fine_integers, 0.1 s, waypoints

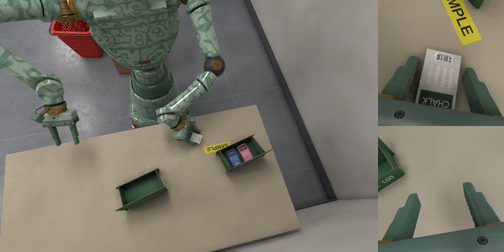R 523 -329 218, 70 -9 -71, -14 -99 -2, 57. L 548 170 17, 35 56 -75, 85 -53 0, 60. Base. Camera 844 59 1010, -34 9 -94, 21 98 1
52317,-32897,21785,28654,-2112,11756,5734,54765,17048,1722,-23227,-12872,-8833,5977,0,0,0

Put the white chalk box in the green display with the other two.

52272,-32967,21766,28658,-2115,11754,5734,54759,17044,1741,-23232,-12868,-8839,4278,-15,-30,-5
